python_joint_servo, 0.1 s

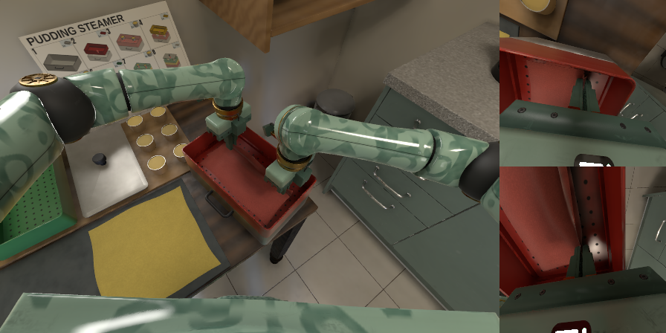R joints 69 26 -84 106 100 -110 67, 404 -73 853, -2 2 -100, 73 -69 -3, 3. L joints 84 13 -96 68 110 -94 132, 537 69 854, -3 2 -100, 73 -68 -3, 3. Torso joints 328. Base. Head 2 57. Camera 139 2 1351, 55 2 -84, 4 -100 0
right.servo_j([1.199, 0.457, -1.458, 1.855, 1.750, -1.913, 1.171])
right.gripper.move(0.003)
left.servo_j([1.458, 0.229, -1.668, 1.192, 1.913, -1.646, 2.309])
left.gripper.move(0.003)
torso.move(0.328)
base.move(0.000, 0.000, 0.000)
head.move(0.036, 0.993)

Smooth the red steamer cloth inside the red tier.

right.servo_j([1.196, 0.456, -1.460, 1.851, 1.746, -1.913, 1.169])
right.gripper.move(0.001)
left.servo_j([1.456, 0.230, -1.669, 1.190, 1.911, -1.644, 2.307])
left.gripper.move(0.000)
